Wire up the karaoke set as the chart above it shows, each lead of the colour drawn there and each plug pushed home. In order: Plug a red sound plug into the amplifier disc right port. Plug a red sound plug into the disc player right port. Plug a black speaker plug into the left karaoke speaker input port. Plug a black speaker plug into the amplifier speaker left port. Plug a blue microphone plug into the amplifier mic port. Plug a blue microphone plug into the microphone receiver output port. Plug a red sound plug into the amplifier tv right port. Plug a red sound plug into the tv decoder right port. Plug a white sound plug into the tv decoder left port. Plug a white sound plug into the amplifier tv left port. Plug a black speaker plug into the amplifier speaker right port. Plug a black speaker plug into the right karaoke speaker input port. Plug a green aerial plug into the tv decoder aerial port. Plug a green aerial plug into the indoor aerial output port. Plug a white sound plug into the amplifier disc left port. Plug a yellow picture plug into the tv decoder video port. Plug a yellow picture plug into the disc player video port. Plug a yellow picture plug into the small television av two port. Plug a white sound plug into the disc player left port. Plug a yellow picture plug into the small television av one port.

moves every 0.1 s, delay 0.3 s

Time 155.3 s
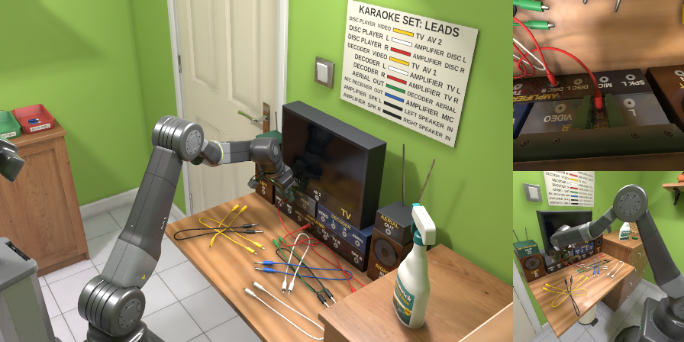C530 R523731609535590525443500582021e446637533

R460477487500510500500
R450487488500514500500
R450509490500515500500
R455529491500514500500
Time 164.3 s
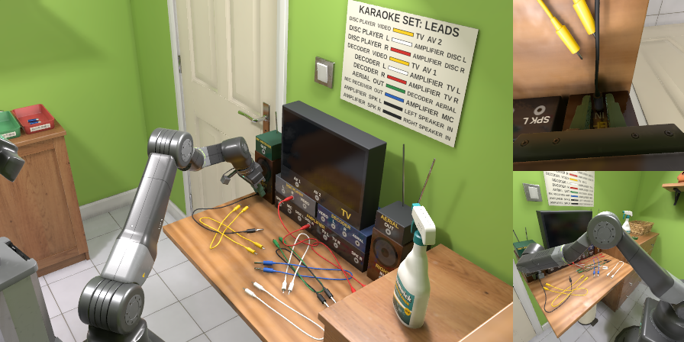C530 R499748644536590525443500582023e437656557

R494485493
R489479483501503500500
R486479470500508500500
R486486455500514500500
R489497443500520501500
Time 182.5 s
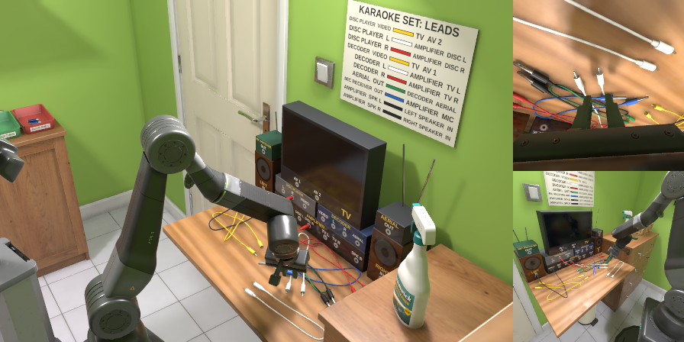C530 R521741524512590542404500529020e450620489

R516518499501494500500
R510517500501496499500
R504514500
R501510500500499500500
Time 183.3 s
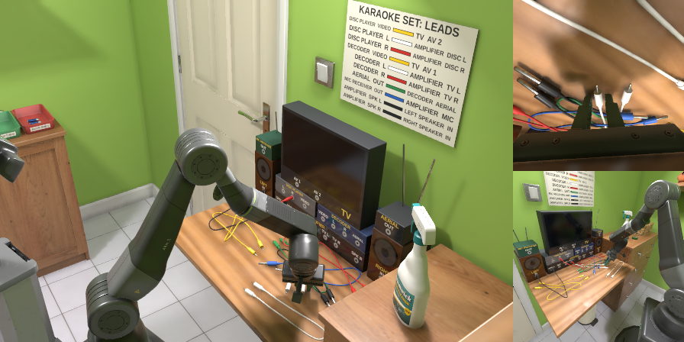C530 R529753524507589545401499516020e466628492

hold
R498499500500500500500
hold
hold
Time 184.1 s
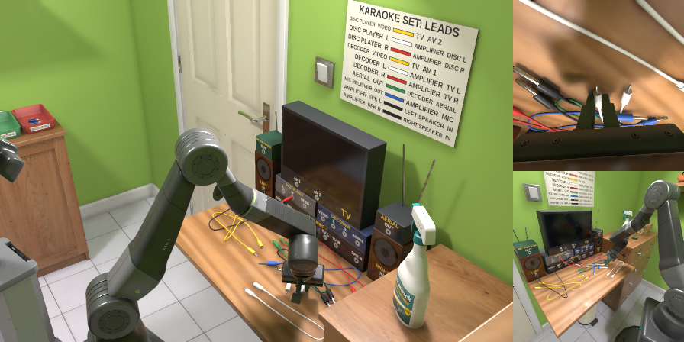C530 R529754524507589545401500516011e466628492

R496485501500503500500
R491479503500509500500
R485476505500515500500
R479480507500522500500
R475488508500527500500
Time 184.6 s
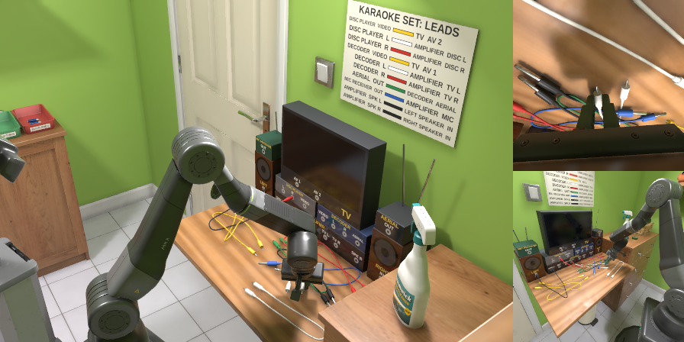C530 R529750524508589545402500519011e463627492

R474493509500527499500
R476495509500526500500
R479496509500523500500
R482498509500519500500
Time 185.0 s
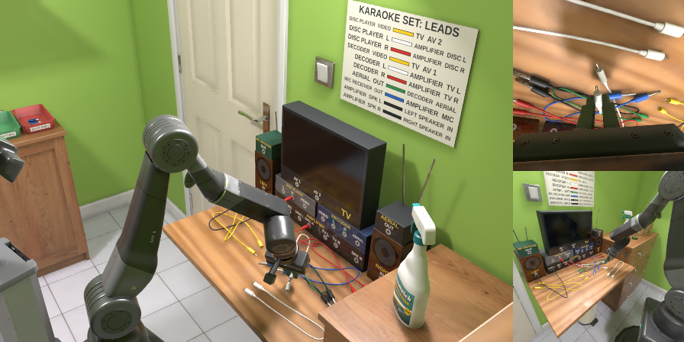C530 R519742528524589538415500553011e444618492

R484500510500517500500
R485500510500516500500
R484501512501515500500
R484503513501515500500
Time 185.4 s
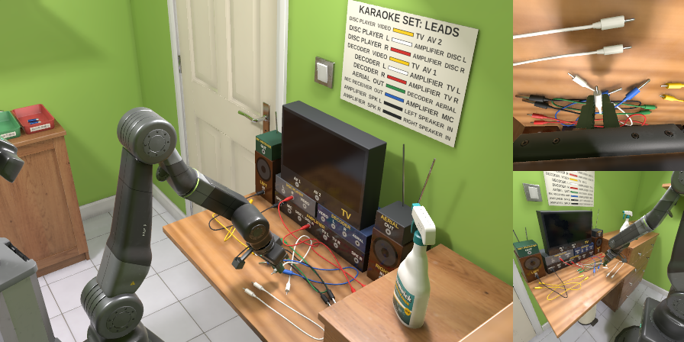C530 R511741531534589529434500575011e437616494

R484504514501515500500
R484507515501516499500
R484511514501517500500
R487515510501514500500
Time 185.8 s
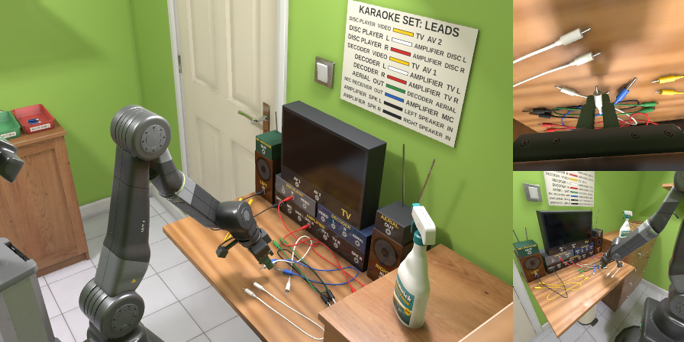C530 R503742537540590519456500590011e433616498

R492517506500509500500
R495517502500506500500
R497515500501504500512
R498509500501503500500
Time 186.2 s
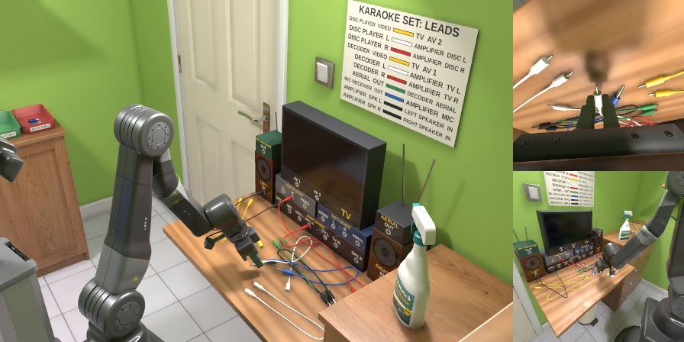C530 R498747543544589511476500597011e435618504

hold
hold
R500499499
hold
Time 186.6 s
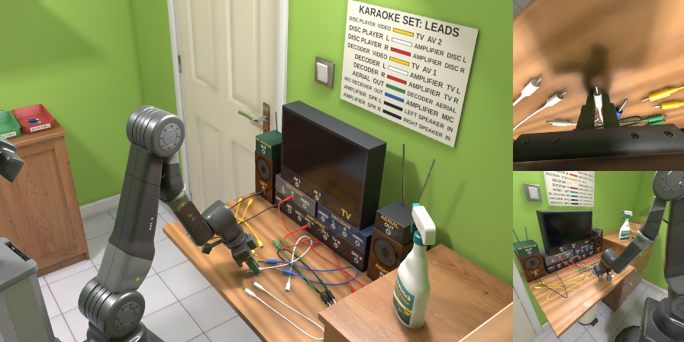C530 R496753543545589508483500599011e439621509

hold
hold
R500492500
R500482499500499500500
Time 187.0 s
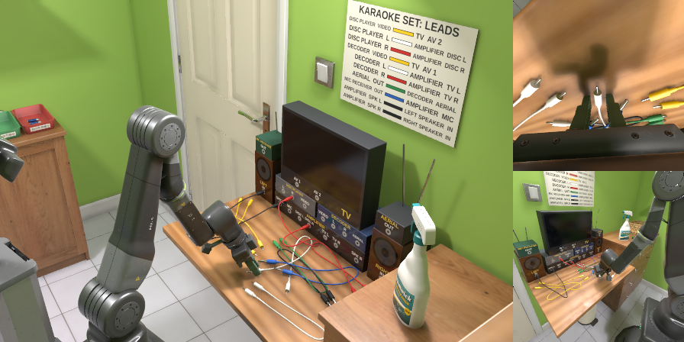C530 R496753543545589508483500599023e439621509

R502468498500497500500
R504457498499494501500
R506449498499491502500
R507445498499487502500
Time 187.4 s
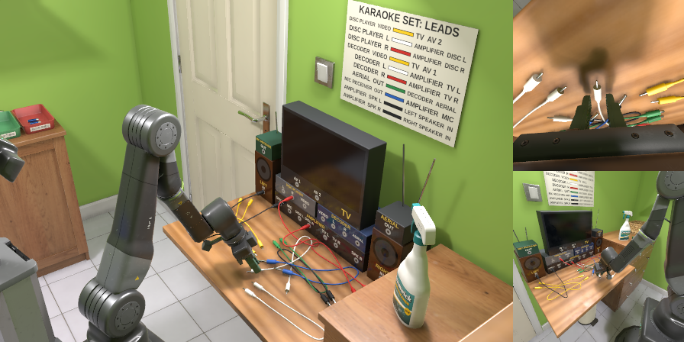C530 R497748543545589508482500598023e433618504

R509444497499484502500
R512445496499482502497
R516452495498477503500
R519460494497472503500
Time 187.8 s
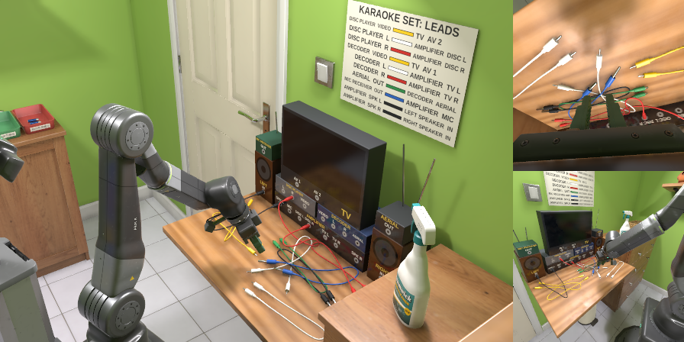C530 R499728542541590514469500595023e423613491

R522469494497468503500
R524480492496464503500
R526490490495461503496
R527499489495458502500
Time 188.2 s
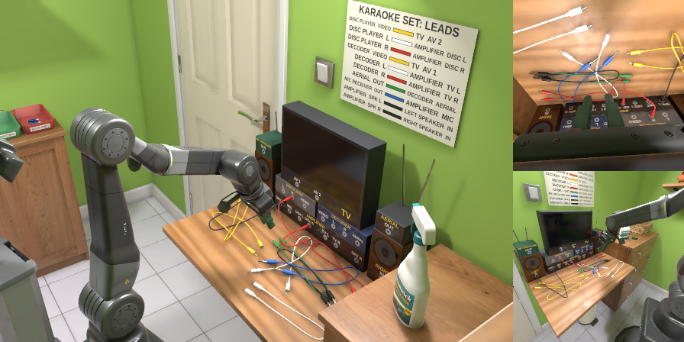C530 R507705540529592526433500575020e420611482

R528510488494457501500
R528523487494458500500
R526535488495461500497
R521545490496468499500
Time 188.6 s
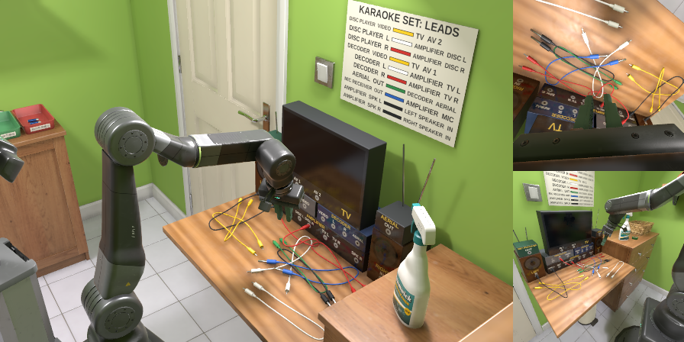C530 R519702536507595530403500522016e436615488

R515551492496475499500
R511550493497481498500
R509543495498486498500
R505530496499491499500
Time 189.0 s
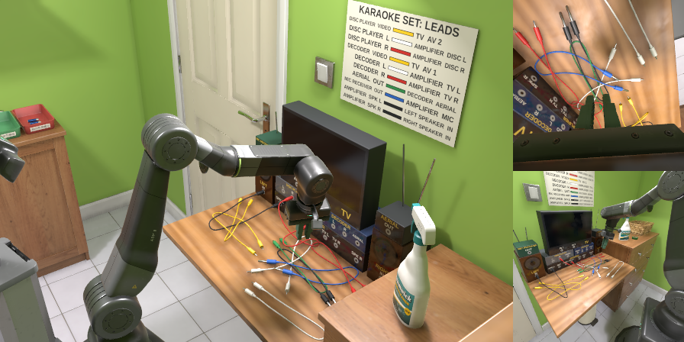C530 R529716531493597524404499473013e451621494

R502517498499495499500
R500506499
hold
hold
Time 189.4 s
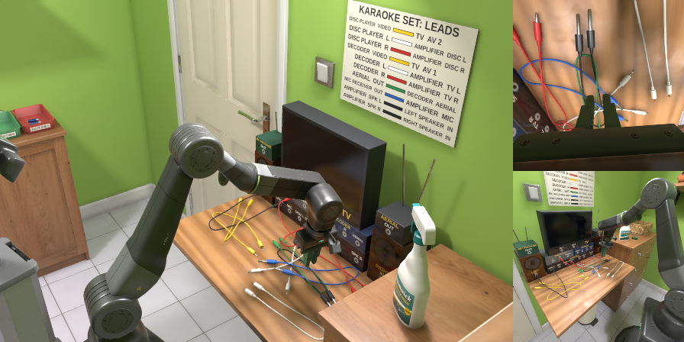C530 R533735529489598518413499452013e463628499

R499505501500501500500
R498512502500503500500
R498519503500504500500
R498524503501505500500
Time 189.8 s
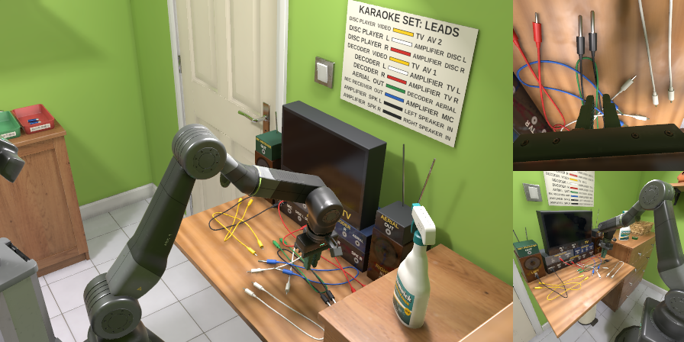C530 R534737529490598518413500450013e464629500

R498524502500505500500
R499519501500503499500
R499514501
R499510499
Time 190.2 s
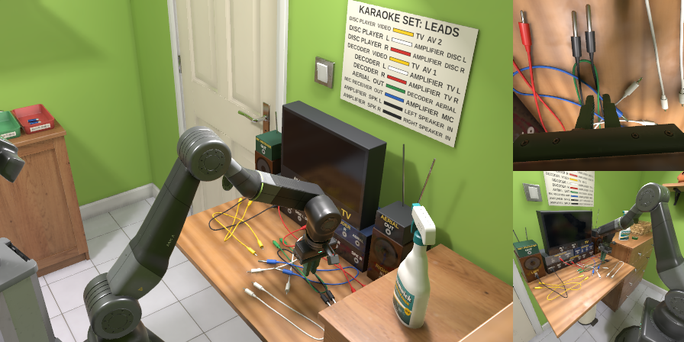C530 R533746530490598519411499455013e467632501

R499505499
hold
hold
R498499500500500500487
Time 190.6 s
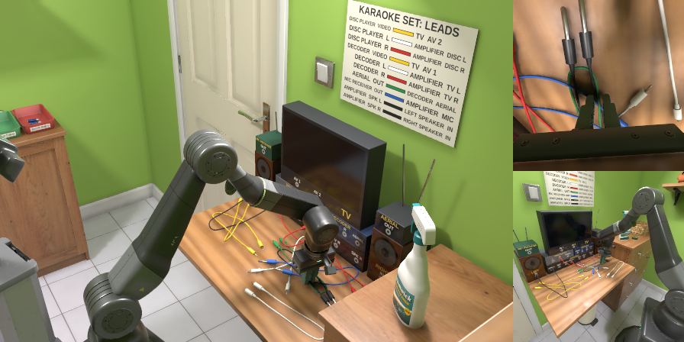C530 R533753530491598519409500458013e470634503

hold
R499499500
hold
hold
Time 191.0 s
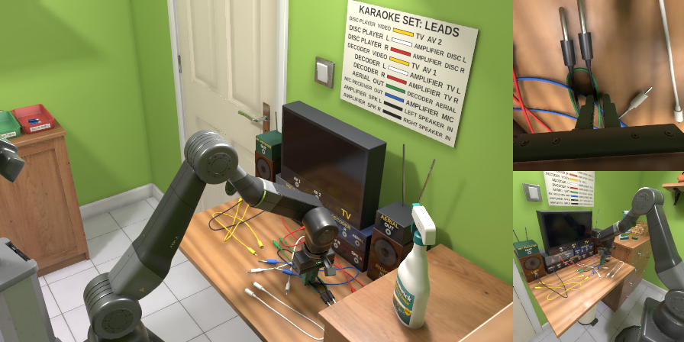C530 R533753530491598519409500458013e470634503

hold
R496493499499499500500
R492487499
R490485499499498499500
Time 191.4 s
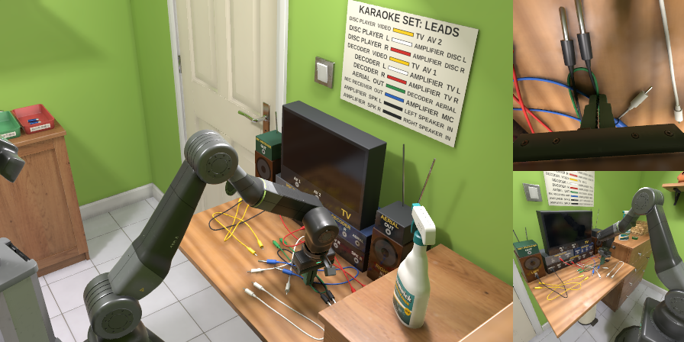C530 R533753530491598519409500458003e470634503

R492486499499498499500
R495491499
R497497500500499500500
R499500500
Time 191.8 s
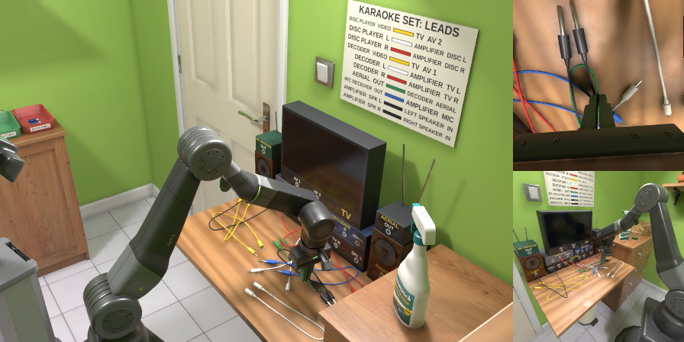C530 R530748530491598517410500455003e466632502

hold
hold
hold
hold
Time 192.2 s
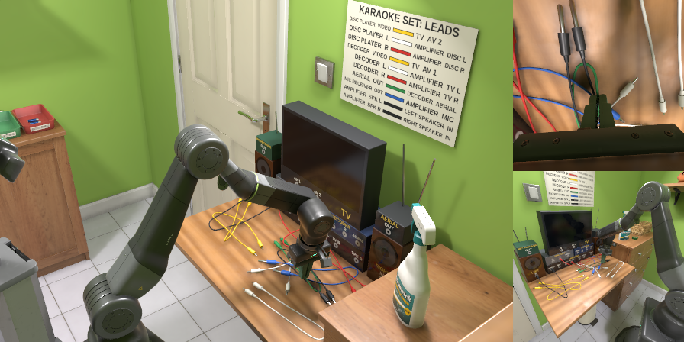C530 R530747530491598517411500454003e465631502

R493493499498500499500
R486488498497499499500
R480487499496498498500
R476491500496497498500
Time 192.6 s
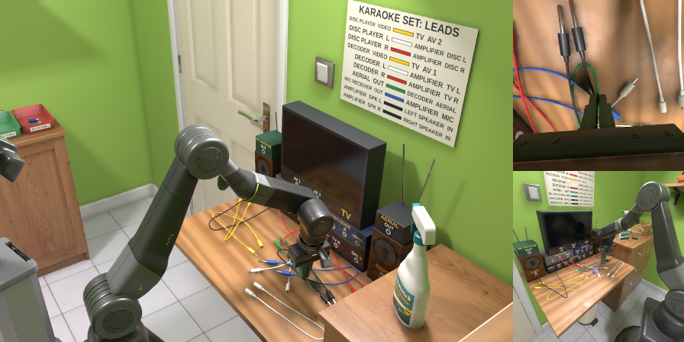C530 R529747530491598517411500455003e465631502

R474494502497497498500
R474498504497497498500
R476502507497497499500
R478504509497498499500
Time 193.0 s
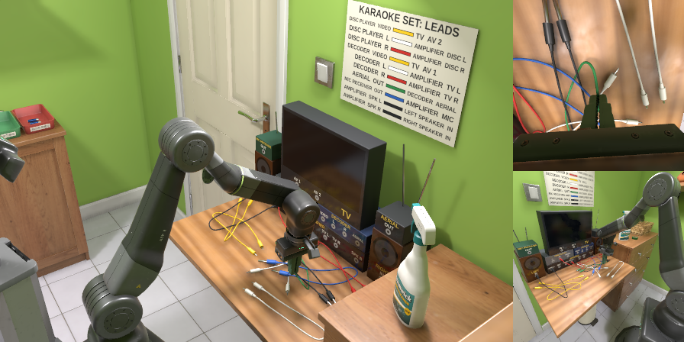C530 R519742530494599510413500451003e455625501

R484506510497499498500
R489507510
R494505506499500500500
hold
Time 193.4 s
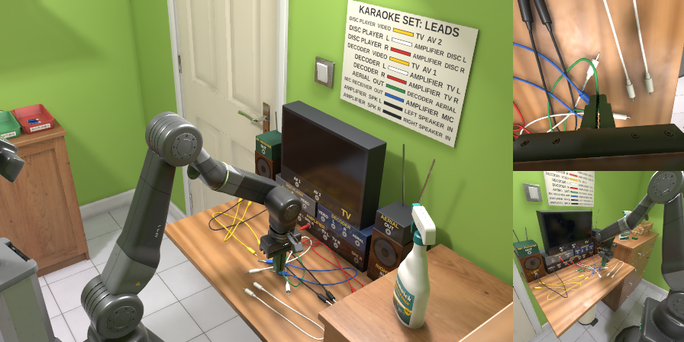C530 R511744533496600506414500449003e450623503

hold
hold
hold
R499499500500500499500
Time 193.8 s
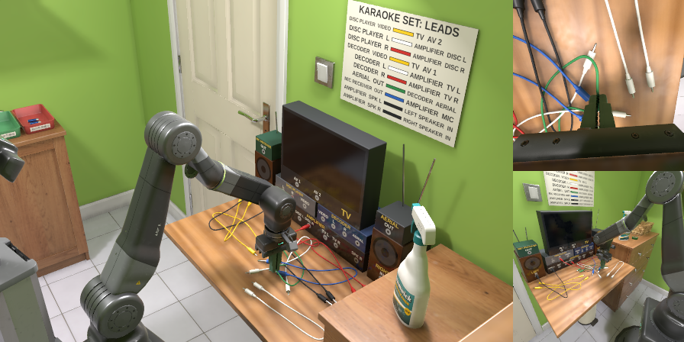C530 R509746535497600504414499449003e449623505

hold
hold
R499503498500503500500
R498509497500507500500
